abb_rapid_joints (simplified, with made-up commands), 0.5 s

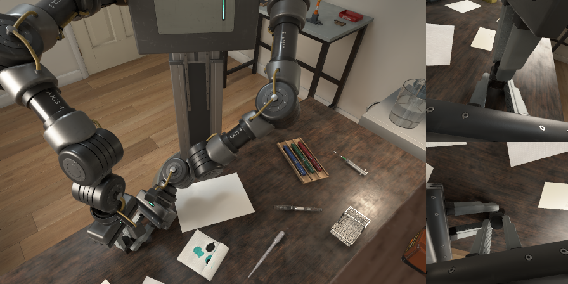R joints 92 16 -128 75 -53 11 -91, 592 -209 51, 0 0 -100, 89 -45 0, 21. L joints 59 -6 -114 63 10 -31 -96, 583 -200 16, 63 -62 -47, -71 -71 0, 27. Torso joints 734. Base. Camera 932 -19 707, -70 6 -71, 8 100 0
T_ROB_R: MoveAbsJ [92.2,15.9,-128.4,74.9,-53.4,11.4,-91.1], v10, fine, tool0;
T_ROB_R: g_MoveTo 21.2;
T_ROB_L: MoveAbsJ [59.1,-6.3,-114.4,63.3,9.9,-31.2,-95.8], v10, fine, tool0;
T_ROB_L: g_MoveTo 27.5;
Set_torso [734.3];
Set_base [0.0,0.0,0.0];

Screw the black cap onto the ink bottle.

T_ROB_R: MoveAbsJ [91.2,16.6,-126.2,74.4,-55.3,10.4,-82.9], v20, fine, tool0;
T_ROB_R: g_MoveTo 0.1;
T_ROB_L: g_MoveTo 0.4;
